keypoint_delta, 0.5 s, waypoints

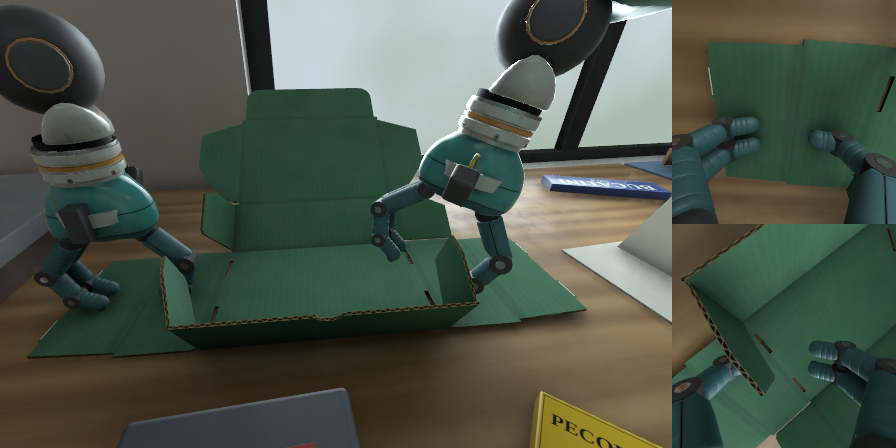R 92 209 271, -29 96 -2, -85 -25 46, 48, tips 0 -34 130, 12 32 131, -12 32 130. L -221 243 260, -1 100 1, 99 1 12, 47, tips 0 32 129, 12 -32 131, -12 -32 131. Base. Head -7 29. Camera 245, 0 49 87, 100 0 0

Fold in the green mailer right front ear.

R447509459486501538485491454t500501500i500500500 L499508500505500499496500499t500502502i500501501m500499503 B500500500
